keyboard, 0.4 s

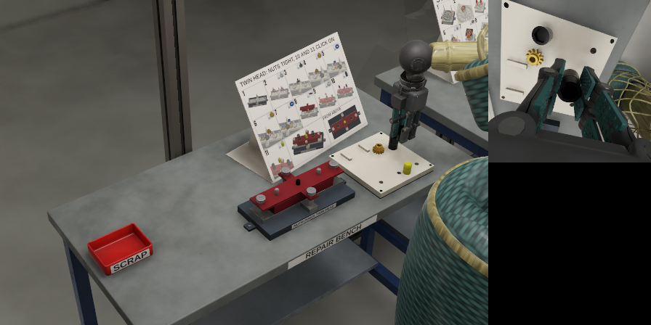R 436 1088 1575, -1 100 0, 59 0 -81, 23. Base. Camera 1211, 0 60 80, 100 0 0

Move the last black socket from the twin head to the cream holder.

> d18 f61 w9 x23
